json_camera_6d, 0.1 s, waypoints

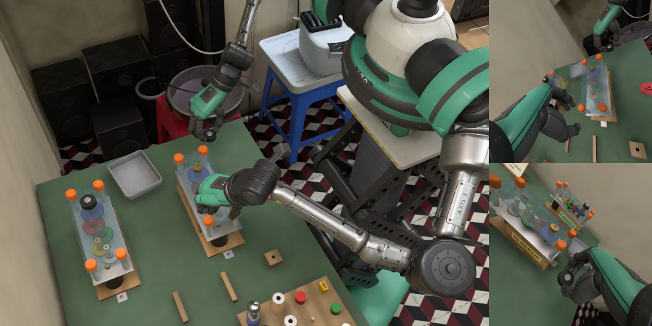R -95 -81 1311, 0 65 76, -82 44 -37, 27, tips 15 25 124, 24 68 126, 6 66 125, -10 43 56, -22 42 51. L -46 98 1038, 1 63 78, 81 45 -37, 34, tips 15 -22 124, 24 -71 125, 6 -71 125, -10 -41 66, -21 -39 60. Base. Camera 1085, 0 -63 -77
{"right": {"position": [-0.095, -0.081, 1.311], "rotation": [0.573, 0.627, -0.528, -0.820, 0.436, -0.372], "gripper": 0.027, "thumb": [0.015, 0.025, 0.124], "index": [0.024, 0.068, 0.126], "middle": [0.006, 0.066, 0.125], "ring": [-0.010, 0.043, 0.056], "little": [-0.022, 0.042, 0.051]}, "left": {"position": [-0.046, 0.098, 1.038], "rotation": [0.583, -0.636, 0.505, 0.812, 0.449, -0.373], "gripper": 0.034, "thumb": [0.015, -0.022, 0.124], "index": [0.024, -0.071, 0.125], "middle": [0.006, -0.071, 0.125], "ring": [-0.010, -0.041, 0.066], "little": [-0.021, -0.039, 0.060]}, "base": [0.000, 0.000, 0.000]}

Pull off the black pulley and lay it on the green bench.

{"right": {"position": [-0.095, -0.041, 1.367], "rotation": [0.574, 0.630, -0.524, -0.819, 0.437, -0.373], "gripper": 0.012, "thumb": [0.019, 0.057, 0.112], "index": [0.021, 0.049, 0.120], "middle": [0.006, 0.051, 0.119], "ring": [-0.010, 0.043, 0.056], "little": [-0.021, 0.041, 0.052]}, "left": {"position": [-0.048, 0.098, 1.039], "rotation": [0.583, -0.636, 0.505, 0.812, 0.448, -0.373], "gripper": 0.034, "thumb": [0.015, -0.022, 0.124], "index": [0.024, -0.071, 0.125], "middle": [0.007, -0.071, 0.125], "ring": [-0.010, -0.041, 0.066], "little": [-0.021, -0.039, 0.059]}, "base": [0.000, 0.000, 0.000]}
